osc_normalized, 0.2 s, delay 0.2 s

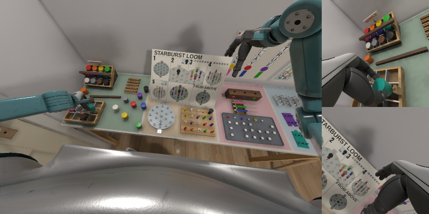R 495 -222 331, 0 0 -100, 100 0 0, 96, tips 15 -12 123, 21 106 124, 4 106 125. L 367 435 95, 0 0 -100, -80 -60 0, 17, tips 15 -24 124, 16 -68 126, 7 -45 65. Base. Camera 115 8 604, 49 6 -87, 11 -99 0

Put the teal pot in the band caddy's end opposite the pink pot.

[0.000, 0.000, 0.000, 0.000, 0.000, 0.000, -1.00, 0.000, 0.000, 0.000, 0.000, 0.000, 0.000, 0.000, 0.000, 0.000, 0.001, 0.005, -0.098, 0.000, 0.000, 0.000, 0.96, 0.000, 0.000, 0.000, 0.000, 0.000, 0.000, 0.000, 0.000, 0.000, 0.000, 0.000, 0.000]
